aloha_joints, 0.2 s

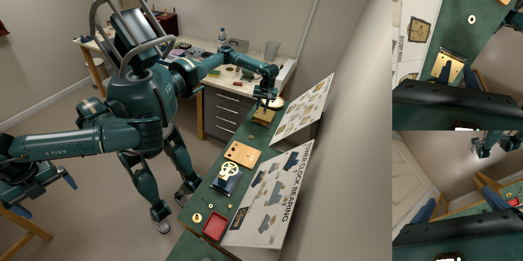R joints 111 -15 68 125 57 99 63, 212 -438 1151, 0 0 -100, 0 100 0, 110. L joints 106 102 -102 112 -92 95 -51, 307 502 987, 0 1 -100, -88 -47 0, 30. Torso joints 412. Base. Camera 694 -318 1671, -53 47 -71, 69 72 -3
[1.856, 1.773, -1.783, 1.958, -1.608, 1.659, -0.894, 0.27, 1.934, -0.257, 1.184, 2.188, 1.003, 1.728, 1.095, 1.00, 0.412, 0.000, 0.000, 0.000]

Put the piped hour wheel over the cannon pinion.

[1.824, 1.686, -1.776, 2.068, -1.573, 1.624, -0.576, 0.27, 1.934, -0.257, 1.184, 2.188, 1.004, 1.729, 1.095, 1.00, 0.412, 0.000, 0.000, 0.000]
